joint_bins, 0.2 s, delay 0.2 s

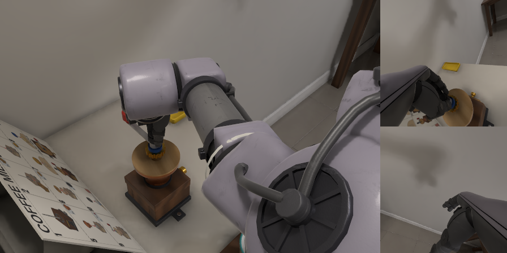R joints -43 117 121 20 -28 99, 487 -386 1169, 0 0 -100, 100 0 0, 96, tips 15 -12 123, 26 105 124, 5 106 125, -16 106 122, -40 102 103. L joints -32 52 114 46 -37 -4, 346 423 968, 0 1 -100, -93 37 0, 16, tips 16 -32 124, 22 -61 125, 5 -64 125, -12 -42 56, -28 -39 51. Torso joints 725. Base. Camera -80 621 1455, 60 -38 -70, -52 -85 2

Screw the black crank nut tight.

128 128 128 128 128 128 255 128 128 128 128 128 128 128 128 128 128 128 128 128 128 128 144 132 115 176 103 58 1 128 128 128 128 128 128 128 128 128 128 128 128 128 128 128 128 128 128 128
